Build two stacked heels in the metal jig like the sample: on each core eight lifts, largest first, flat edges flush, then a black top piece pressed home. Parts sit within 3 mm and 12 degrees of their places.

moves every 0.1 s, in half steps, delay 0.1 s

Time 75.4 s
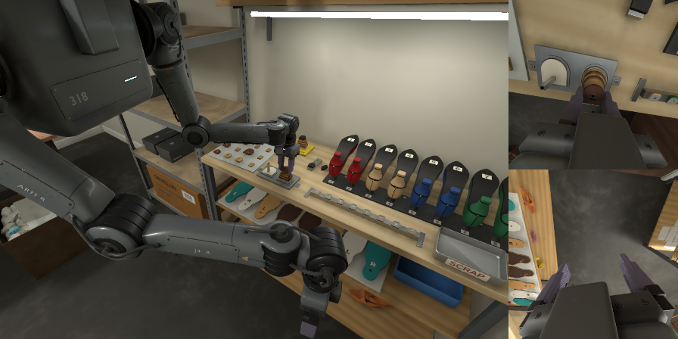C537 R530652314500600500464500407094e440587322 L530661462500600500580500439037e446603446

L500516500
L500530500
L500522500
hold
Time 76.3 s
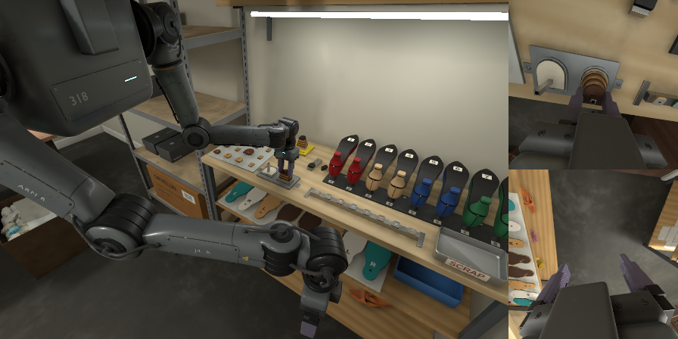C537 R530652314500600500464500407094e440587322 L530665462500600500579500439037e447603443

hold
hold
hold
L500498500
L500488500
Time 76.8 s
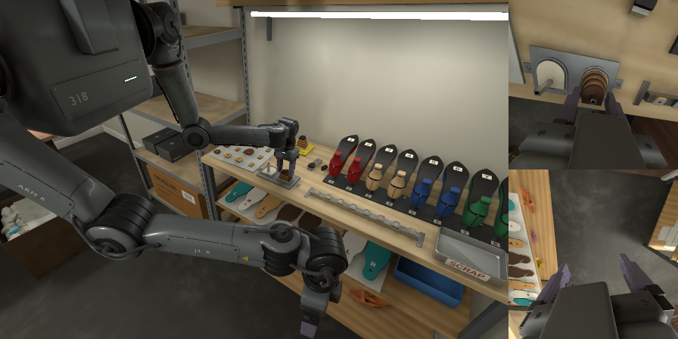C537 R530652314500600500464500407094e440587322 L530665462500600500579500439048e447603443

L499478501
L491470508
L479468516
L457480533500498500500
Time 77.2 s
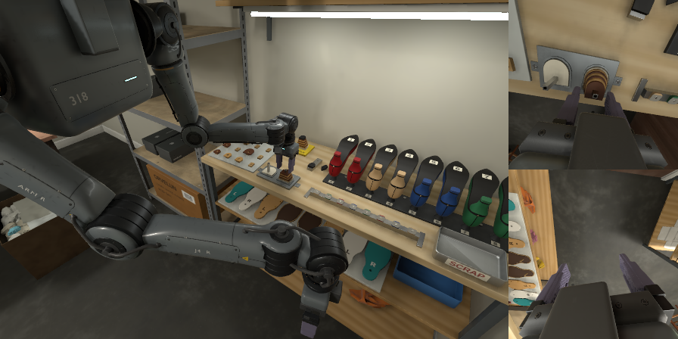C537 R530652314500600500464500407094e440587322 L529659463500600500580500439048e445603447

L438494550
L425502557e444502507
L422502559500498500500
L422502562
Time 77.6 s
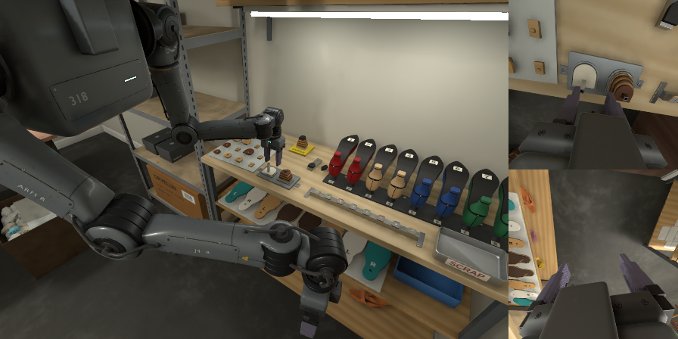C537 R530652314500600500464500407094e440587322 L515658474500600500580500440048e435603450

L420504564501498501500
L422512562
L423518561500498500500
L423520558500496500500
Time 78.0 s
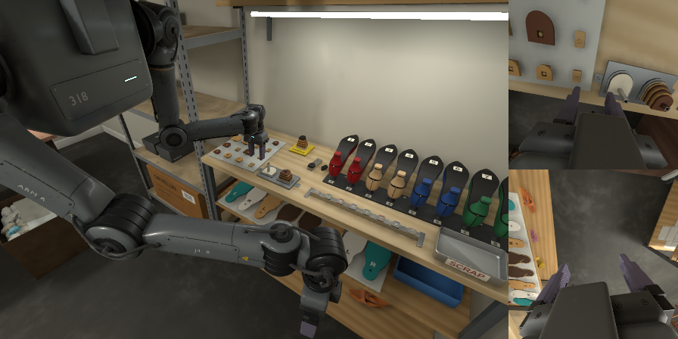C537 R530652314500600500464500407094e440587322 L497659488500600500581500441048e424603446

L424520560
L432520556
L442520546501498501500
L459520532
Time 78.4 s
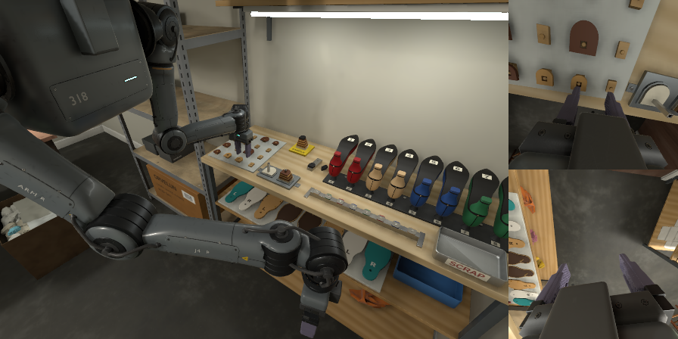C537 R530652314500600500464500407094e440587322 L481664501500600500582500443048e424603437

L473520518
L488518508500500500500
L497516503
hold
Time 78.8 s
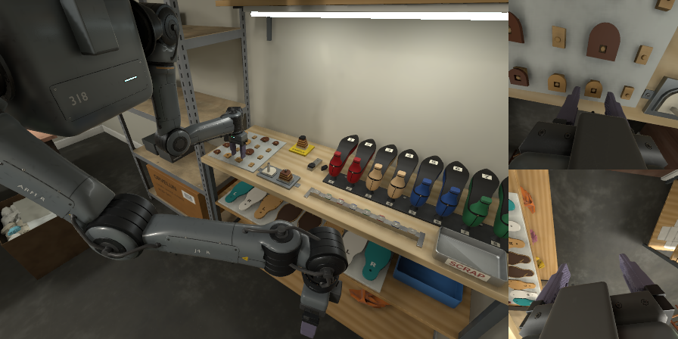C537 R530652314500600500464500407094e440587322 L476668504500600500582500443048e427603433

hold
L500500500
hold
L500502500
L501510501
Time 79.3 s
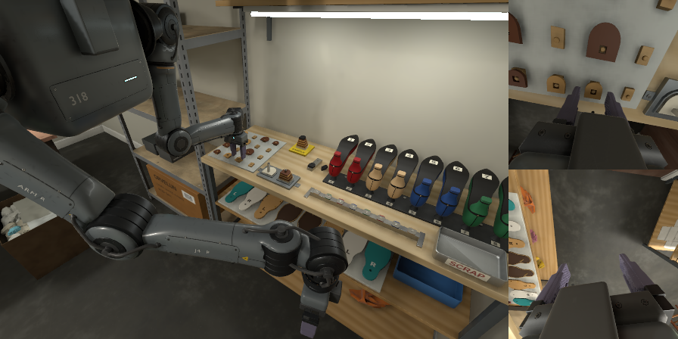C537 R530652314500600500464500407094e440587322 L476669504500600500582500443048e428603433

L500518500
L501520499
L501518499
L500512500
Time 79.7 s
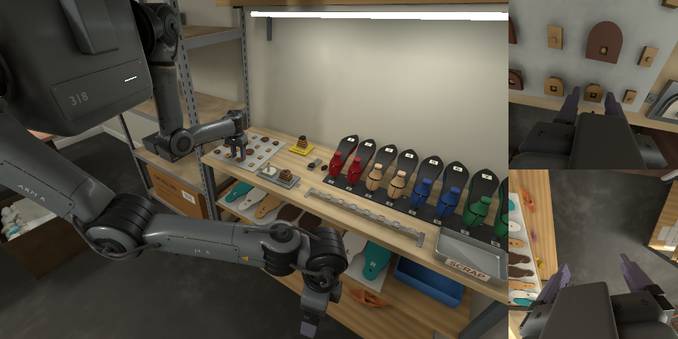C537 R530652314500600500464500407094e440587322 L476672505500600500582500443048e431603432

hold
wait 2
L500500500500500500460
L500500500500500500460
L500500500500500500460
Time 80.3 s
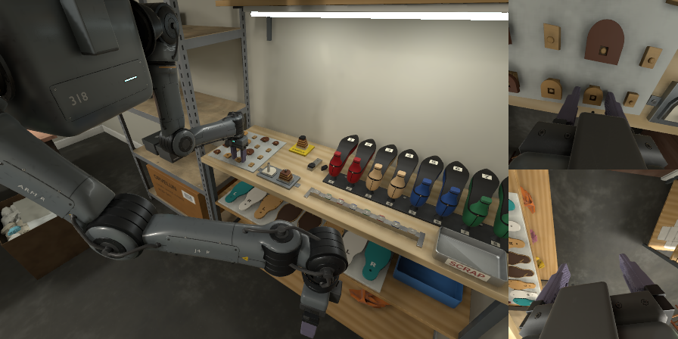C537 R530652314500600500464500407094e440587322 L476674505500600500582500443048e432603431

L500500500500500500460
hold
hold
L500494500
L500482500
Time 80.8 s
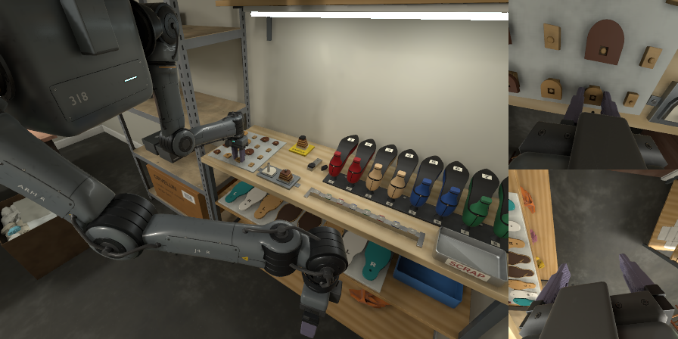C537 R530652314500600500464500407094e440587322 L476674505500600500582500443034e432603431

L506472497
L515466489
L534466475
L555470459
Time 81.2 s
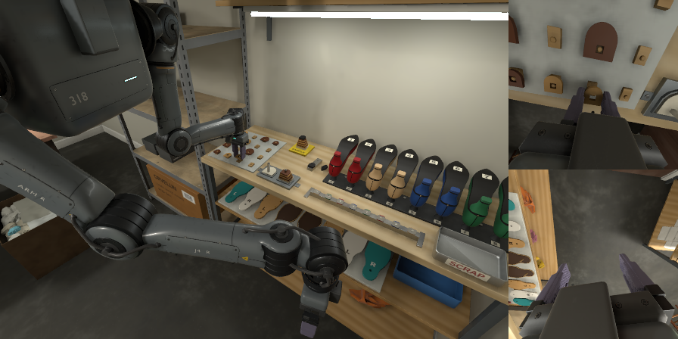C537 R530652314500600500464500407094e440587322 L478668503500600500582500443034e427603433

L570474446500502500500
L574474442
L574474442499502499500
L574476442
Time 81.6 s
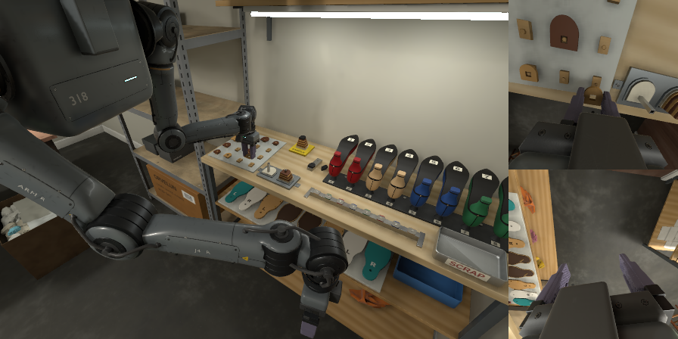C537 R530652314500600500464500407094e440587322 L492662492500600501582501443034e423603442

L578482441497502500500
L578490441
L580496439500504500500
L578498441
